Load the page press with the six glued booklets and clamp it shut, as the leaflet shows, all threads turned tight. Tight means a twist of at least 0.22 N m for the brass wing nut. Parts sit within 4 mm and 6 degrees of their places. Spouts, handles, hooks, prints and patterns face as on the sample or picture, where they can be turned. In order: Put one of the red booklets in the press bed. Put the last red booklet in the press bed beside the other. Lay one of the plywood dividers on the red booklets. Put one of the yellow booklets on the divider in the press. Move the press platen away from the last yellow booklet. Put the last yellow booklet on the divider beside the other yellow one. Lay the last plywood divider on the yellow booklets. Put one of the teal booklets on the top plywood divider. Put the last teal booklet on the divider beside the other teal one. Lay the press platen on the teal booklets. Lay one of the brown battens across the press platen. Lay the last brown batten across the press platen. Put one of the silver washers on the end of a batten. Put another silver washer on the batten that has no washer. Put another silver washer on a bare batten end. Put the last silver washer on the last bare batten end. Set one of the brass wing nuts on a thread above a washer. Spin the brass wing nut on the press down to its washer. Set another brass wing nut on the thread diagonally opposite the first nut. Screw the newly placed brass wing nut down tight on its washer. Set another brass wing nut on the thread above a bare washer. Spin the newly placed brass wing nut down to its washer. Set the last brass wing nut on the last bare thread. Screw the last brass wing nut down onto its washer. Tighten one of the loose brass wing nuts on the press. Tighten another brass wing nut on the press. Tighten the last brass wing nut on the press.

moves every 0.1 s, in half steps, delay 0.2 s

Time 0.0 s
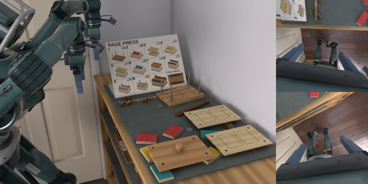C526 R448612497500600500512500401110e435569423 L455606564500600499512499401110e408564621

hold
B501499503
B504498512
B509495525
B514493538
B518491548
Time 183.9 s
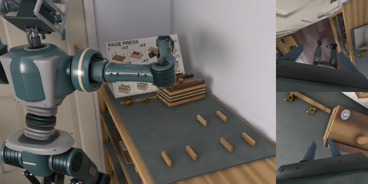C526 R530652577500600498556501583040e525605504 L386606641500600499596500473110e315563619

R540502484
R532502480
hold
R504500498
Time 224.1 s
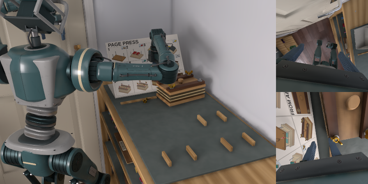C526 R525652611500600499545499411040e531617539 L386606641500600499596499473110e315563619

R500500500
R502500500
R516500496
R530500490
R530500480
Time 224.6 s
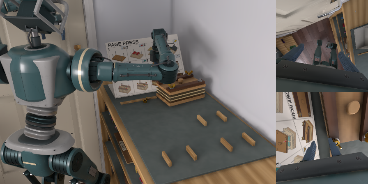C526 R526652611500600499545499411040e531617539 L386606641500600499596499473110e315563619

R520500472
R504500466
R488500462
R474500468
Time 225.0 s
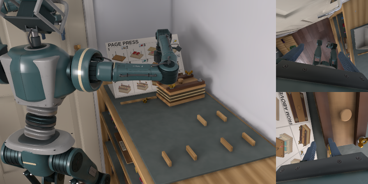C526 R531652607500600499545499411040e531616533 L386606641500600499596499473110e315563619

R462500478
R456500490
R460500504
R470502520
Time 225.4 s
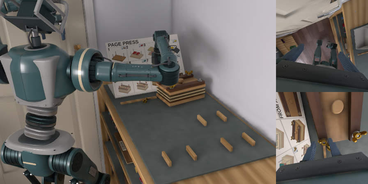C526 R524652601501600499545499411040e531615528 L386606641500600499596499473110e315563619

R480502530
R494500536
R510500536
R528500532
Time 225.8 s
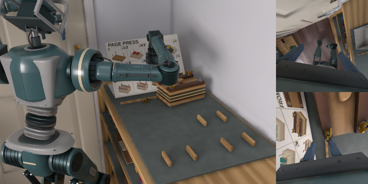C526 R519652606500600499545499411040e531617535 L386606641500600499596500473110e315563619

R538500522
R542500510
R540500498
R532500482
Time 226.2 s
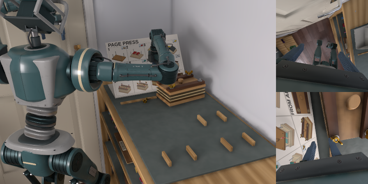C526 R525652611500600499545499411040e531618539 L386606641500600499596499473110e315563619

R522498474
R512484480
R504470490
R500468498
